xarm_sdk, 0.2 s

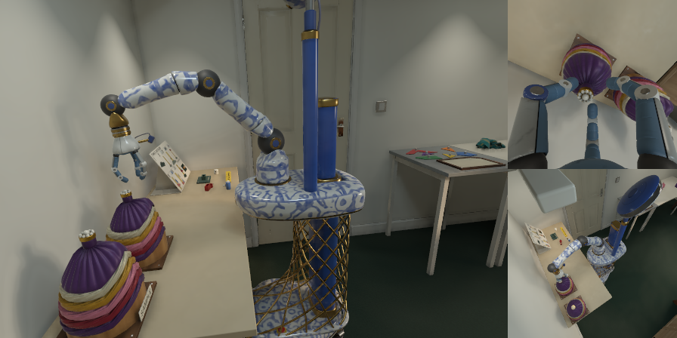R 583 121 326, -9 1 -100, 0 100 1, 49, tips 0 -32 147, 28 16 146, -28 16 146. Base. Camera 225 1066 610, -8 -95 -30, -99 10 -7
arm.set_servo_cartesian([582.6, 121.3, 326.1, 179.7, -5.2, 179.8])
arm.set_gripper_position(292)
arm.move_thumb(0.0, -32.5, 146.7)
arm.move_index(27.9, 16.2, 146.4)
arm.move_middle(-28.1, 16.4, 146.2)
base.move(0.0, 0.0, 0.0)

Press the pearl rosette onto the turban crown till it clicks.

arm.set_servo_cartesian([533.5, 109.7, 334.6, 179.7, -5.5, 179.8])
arm.set_gripper_position(294)
arm.move_thumb(0.0, -32.0, 146.1)
arm.move_index(27.8, 16.8, 146.5)
arm.move_middle(-28.6, 16.0, 146.1)
base.move(-0.1, 0.0, 0.0)
